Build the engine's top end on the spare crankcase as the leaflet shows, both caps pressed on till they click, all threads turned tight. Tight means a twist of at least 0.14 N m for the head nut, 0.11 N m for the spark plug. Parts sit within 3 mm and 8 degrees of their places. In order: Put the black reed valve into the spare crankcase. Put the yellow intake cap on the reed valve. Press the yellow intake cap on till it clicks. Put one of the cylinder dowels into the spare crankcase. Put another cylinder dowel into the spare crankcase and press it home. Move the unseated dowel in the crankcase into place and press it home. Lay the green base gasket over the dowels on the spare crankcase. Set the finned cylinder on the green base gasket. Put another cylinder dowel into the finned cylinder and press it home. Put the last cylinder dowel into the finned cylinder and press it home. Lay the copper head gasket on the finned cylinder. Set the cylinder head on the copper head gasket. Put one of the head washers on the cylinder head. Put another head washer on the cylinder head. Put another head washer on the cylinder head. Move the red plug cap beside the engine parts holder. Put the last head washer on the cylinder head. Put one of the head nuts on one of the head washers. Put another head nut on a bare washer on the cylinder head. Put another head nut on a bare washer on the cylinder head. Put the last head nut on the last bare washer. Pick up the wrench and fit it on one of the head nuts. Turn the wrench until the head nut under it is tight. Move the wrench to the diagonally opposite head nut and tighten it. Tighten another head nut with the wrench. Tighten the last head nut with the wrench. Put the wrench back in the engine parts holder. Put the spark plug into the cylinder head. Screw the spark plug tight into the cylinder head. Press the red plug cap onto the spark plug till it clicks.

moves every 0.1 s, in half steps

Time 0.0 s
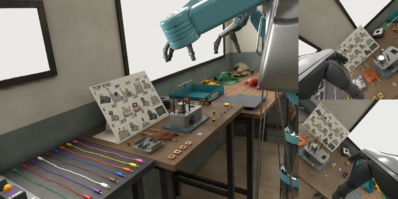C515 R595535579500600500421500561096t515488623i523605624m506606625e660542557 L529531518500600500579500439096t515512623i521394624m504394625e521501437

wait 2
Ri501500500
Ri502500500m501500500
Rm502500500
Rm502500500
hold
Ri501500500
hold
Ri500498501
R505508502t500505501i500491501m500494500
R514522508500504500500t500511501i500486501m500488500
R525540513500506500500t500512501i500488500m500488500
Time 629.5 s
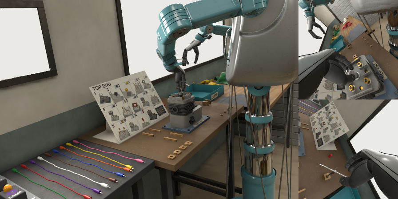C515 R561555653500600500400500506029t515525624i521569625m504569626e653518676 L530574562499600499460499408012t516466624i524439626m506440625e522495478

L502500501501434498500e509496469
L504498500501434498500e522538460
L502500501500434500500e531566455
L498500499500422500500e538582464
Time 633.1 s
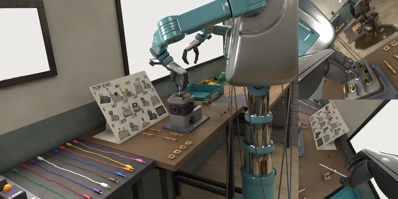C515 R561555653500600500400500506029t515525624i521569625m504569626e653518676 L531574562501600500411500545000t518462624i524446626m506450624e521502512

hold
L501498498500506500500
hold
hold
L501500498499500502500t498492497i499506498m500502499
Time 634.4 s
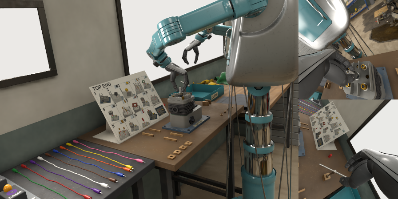C515 R561554653500600500400500506029t515525624i521569625m504569626e653518676 L531574562500600500400500495010t518468624i524441626m506444624e520503500

L500500500502394501500t500498500
L500500500500394500500m500501500e511492406
L500498500501396498500t499499501i500498500m500498501
L500498500503404499500t498500500i500499499
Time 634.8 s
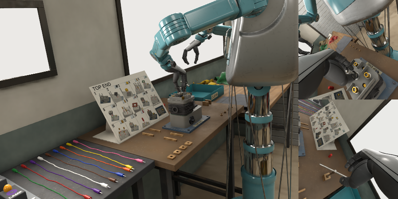C515 R561555652500600500400500506029t515525624i521569625m504569626e653518676 L531574562500600499431499428010t518466624i524440626m506442624e522501481

L500500500502416501500t498501500m501497501
L500500500500422500500
L502500501501424498500t499501500e520516461
L504498502503426499500e534554458
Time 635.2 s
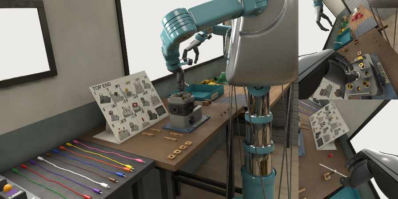C515 R561555653500600500400500506029t515525624i521569625m504569626e653518676 L531574562500600499482499402013t516467624i524439625m506440625e525500472

L502500501500420500500e545584463
L498500499500406500500
L494500499500396500500
L495498502501394503500
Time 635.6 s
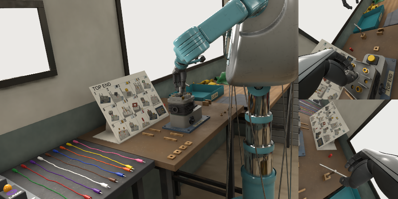C515 R561555652500600500400500506029t515525624i521569625m504569626e653518676 L531574561501600499544499410013t516467624i524439625m506440625e533516468

L497500503501394503500
L499500502499394502500
L500500500500394500500t499496500i500504500m500504500
L500500500500394500500
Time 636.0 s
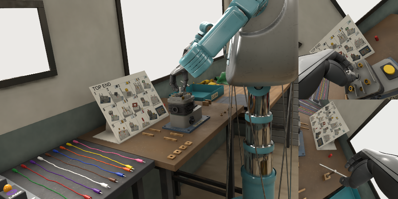C515 R561555653500600500400500506029t515525624i521569625m504569626e653518676 L531574562501600501594500466012t516467624i524440625m507440625e538532481

L500502500497418501500i500505500m500505500e523546582
L502502501496458500500t500501500i500505500m500505500
L499502502497510501500i500505500m500505500
L499500502499562502500i500505500m500499500
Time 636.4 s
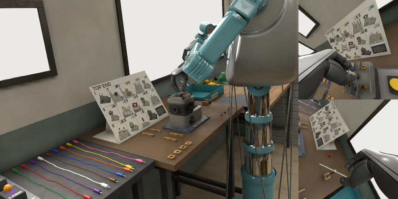C515 R561555653500600500400500506029t515525624i521569625m504569626e653518676 L530574562500600500600500497006t514467624i524445626m507446626e541537490

L501500498500594500500t501495499i499501499m500501499
L501500498498604499500t501487497i499503498m500503498e472430409
L503500499498606499500t502482494i498506497m499508496
L500500500500606500500i498508496
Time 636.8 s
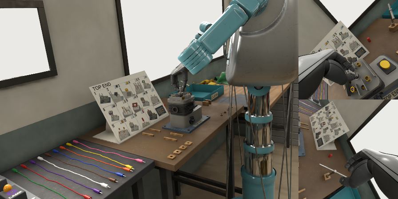C515 R561555653500600500400500506029t515525624i521569625m504569626e653518676 L531574562500600499574500433002t516463624i524445625m506447625e536524473

L500500500501602498500t500485495i498509497m499508497
L500500500501598498500m500507497e473430477
L502500501501594498500t499486495i498510496m500506497
L500500500501588498500t498486495e464436517
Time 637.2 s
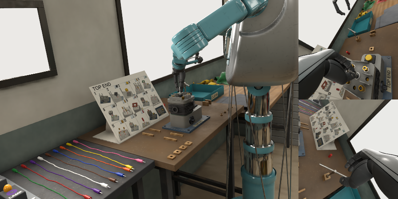C515 R561555653500600500400500506029t515525624i521569625m504569626e653518676 L531574562500600499512499401001t517463624i524446625m506448624e531510467

L500500500501582498500
L500500500500582500500
L500500500500584500500
L502500501500590500500
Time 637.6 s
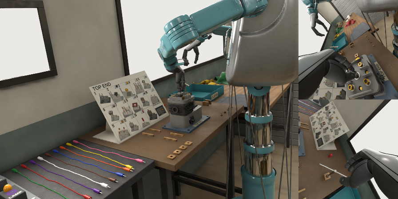C515 R561555653500600500400500506029t515525624i521569625m504569626e653518676 L530574562500600499454499411000t517462624i524446625m506448624e525504475

L502500501500598500500t496486495i497509497
L503500499500602500500
L503498499500604500500
L501498498500606500500e488496595
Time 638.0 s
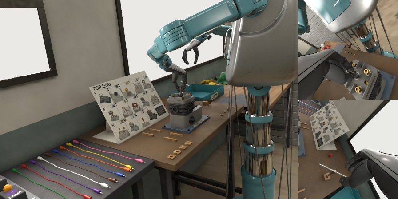C515 R561555653500600500400500506029t515525624i521569625m504569626e653518676 L530574562500600500407500463001t517463624i524445626m506448624e522507491

L501500498500606500500
L501500498500604500500e498484589
L501500498499604502500t495488495i498509496m500505498
L501498498499588502500t495486495e503482567
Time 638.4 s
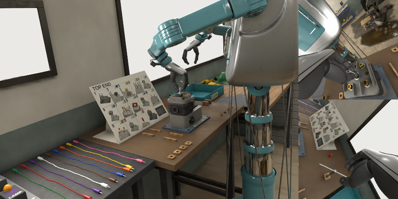C515 R561555653500600500400500506029t515525624i521569625m504569626e653518676 L531574562500600500407500537001t516463624i524446626m506448624e522505510

L499498497500550500500t495487495m500504498
Lt496488495i498507497
Lt496490496i498505498m500503498
Lt497488496i498506498m500504498
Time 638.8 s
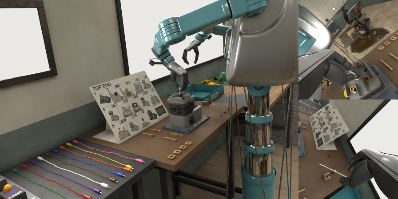C515 R561555653500600500400500506029t515525624i521569625m504569626e653518676 L531574562501600500418501557001t514463624i524446625m506447625e522503514

L500500500500500500500t498487495i498507497m500505497
hold
Li498508497m500506497
hold
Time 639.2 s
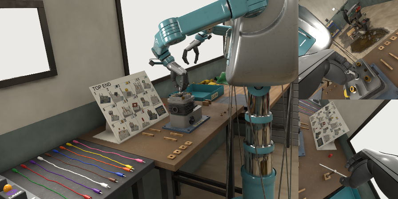C515 R561555653500600500400500506029t515525624i521569625m504569626e653518676 L531574562501600500418501557001t514463624i524446625m506447625e522503514

Lt499487496m500506498
Lt499494498i499503499m500503499
L499498497499500502500t499500500i500500499m499500500
L499500497t500501500i500499500m500499500
Lt500501500i500498500m500498500
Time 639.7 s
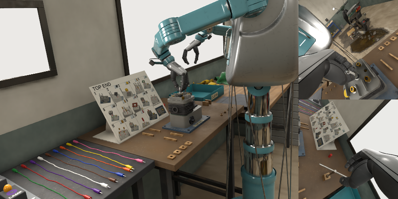C515 R561555653500600500400500506029t515525624i521569625m504569626e653518676 L531574562501600500418500557003t513465624i524445625m506447625e522503514

L500502500500474500500t500502500i500498500m500497500
L498502499500432500500t500502500i500497500m500496500
L499500497500404500500i500497500e494508425
L501500498500396500500i500498500
